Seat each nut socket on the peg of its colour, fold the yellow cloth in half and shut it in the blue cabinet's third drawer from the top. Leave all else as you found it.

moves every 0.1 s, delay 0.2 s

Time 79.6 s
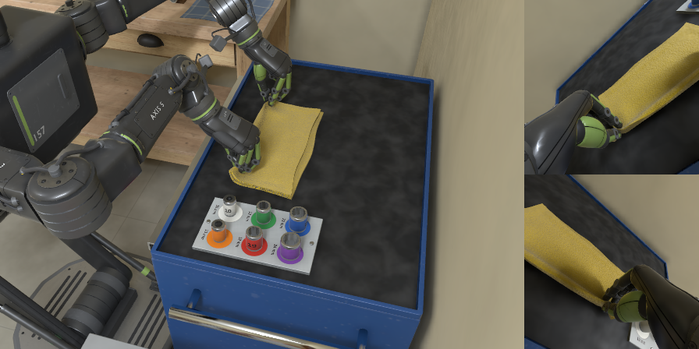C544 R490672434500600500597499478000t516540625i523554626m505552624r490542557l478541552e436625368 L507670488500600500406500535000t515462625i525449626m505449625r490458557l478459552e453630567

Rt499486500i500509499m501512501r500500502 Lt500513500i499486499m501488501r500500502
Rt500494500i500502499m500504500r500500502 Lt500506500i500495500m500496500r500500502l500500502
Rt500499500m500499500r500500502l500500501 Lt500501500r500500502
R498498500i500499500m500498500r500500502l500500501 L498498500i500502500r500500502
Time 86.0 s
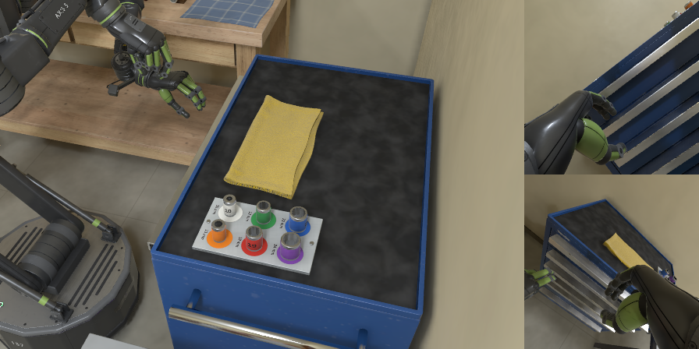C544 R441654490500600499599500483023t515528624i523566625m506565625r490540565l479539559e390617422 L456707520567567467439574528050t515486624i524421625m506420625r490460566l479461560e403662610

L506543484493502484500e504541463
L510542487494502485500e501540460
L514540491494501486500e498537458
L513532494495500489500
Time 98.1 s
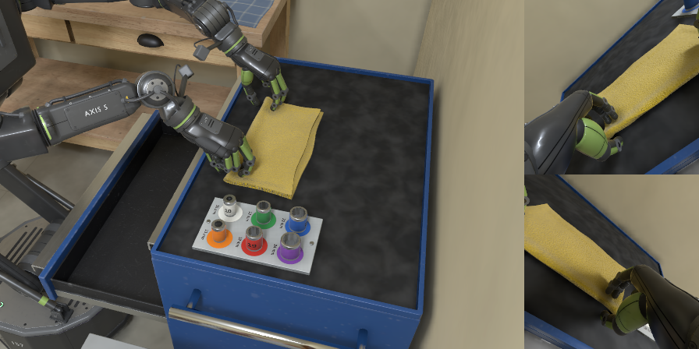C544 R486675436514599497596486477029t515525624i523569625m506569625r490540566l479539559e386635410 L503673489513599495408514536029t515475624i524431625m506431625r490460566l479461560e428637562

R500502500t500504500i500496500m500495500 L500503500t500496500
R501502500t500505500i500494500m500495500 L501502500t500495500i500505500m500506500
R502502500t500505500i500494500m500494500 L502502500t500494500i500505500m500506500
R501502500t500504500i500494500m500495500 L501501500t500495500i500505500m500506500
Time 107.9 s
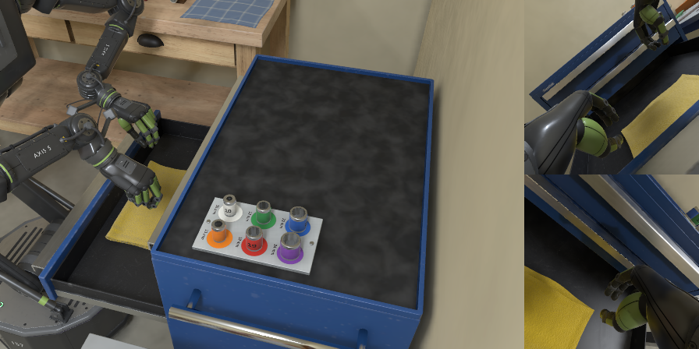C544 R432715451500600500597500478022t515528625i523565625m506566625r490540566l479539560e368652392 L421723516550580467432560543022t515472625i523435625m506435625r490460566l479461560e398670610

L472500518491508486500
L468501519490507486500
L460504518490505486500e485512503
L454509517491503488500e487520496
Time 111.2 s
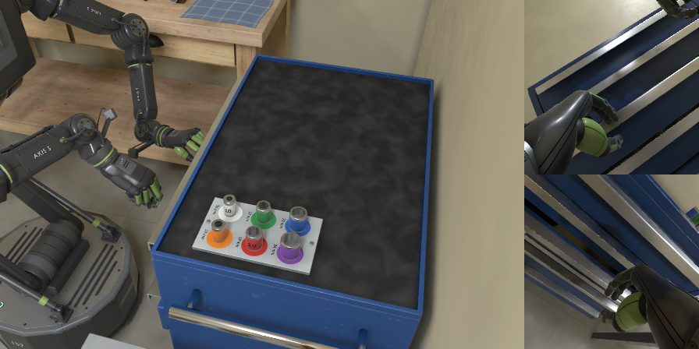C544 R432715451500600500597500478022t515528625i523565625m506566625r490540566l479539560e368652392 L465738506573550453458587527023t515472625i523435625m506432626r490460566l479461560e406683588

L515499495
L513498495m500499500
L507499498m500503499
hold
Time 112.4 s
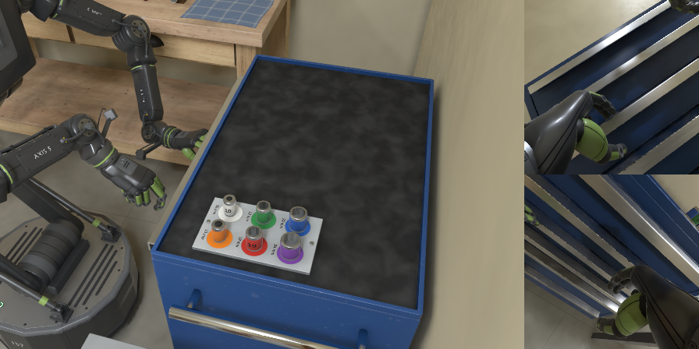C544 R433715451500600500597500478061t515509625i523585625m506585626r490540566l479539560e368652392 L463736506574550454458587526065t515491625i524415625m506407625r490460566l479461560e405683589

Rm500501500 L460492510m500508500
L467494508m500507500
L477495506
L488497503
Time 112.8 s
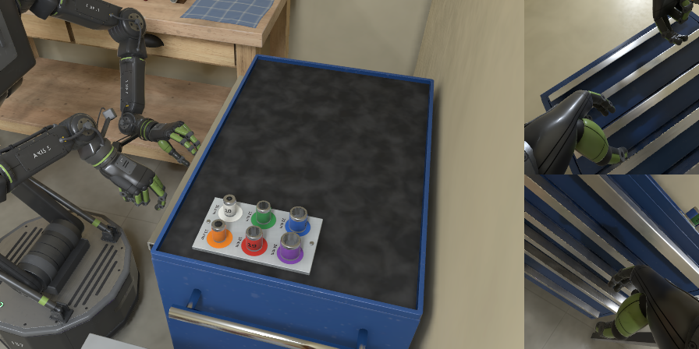C544 R432715451500600500597500478063t515508625i523586625m506585626r490540566l479539560e368652392 L449733510574550454458587526064t515493625i524415625m506413625r490460566l479461560e401682597

L495499501
hold
hold
hold
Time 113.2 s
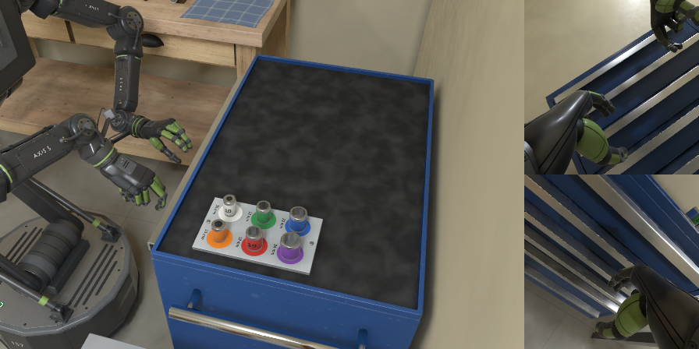C544 R432715451500600500597500478063t515508625i523586625m506586626r490540566l479539560e368652392 L446733511574550454458587526063t515493625i524415625m506414625r490460566l479461560e400682598

hold
hold
hold
hold
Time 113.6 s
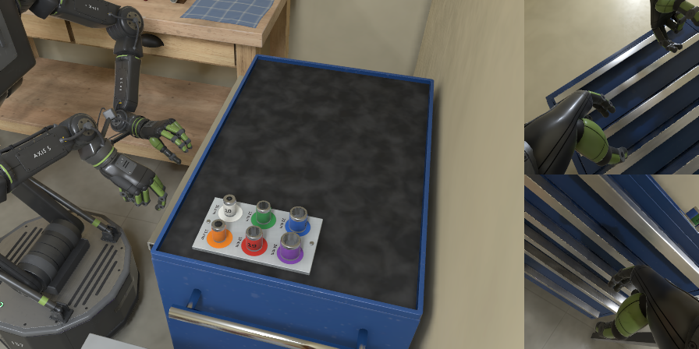C544 R432715451500600500597500478063t515508625i523586625m506586626r490540566l479539560e368652392 L446733511574550454458587526063t515493625i524415625m506414625r490460566l479461560e400682598

hold
hold
hold
hold
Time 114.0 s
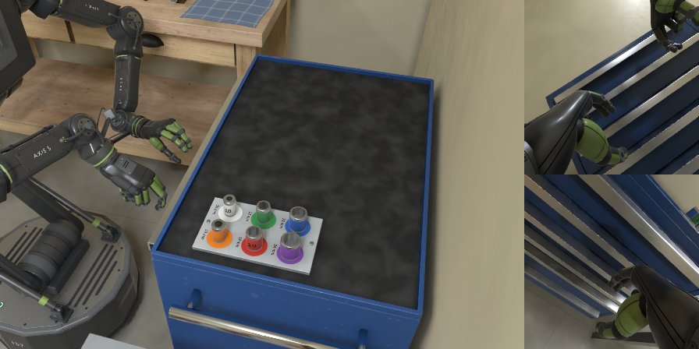C544 R432715451500600500597500478063t515508625i523586625m506586626r490540566l479539560e368652392 L446733511574550454458587526063t515493625i524415625m506414625r490460566l479461560e400682598

done
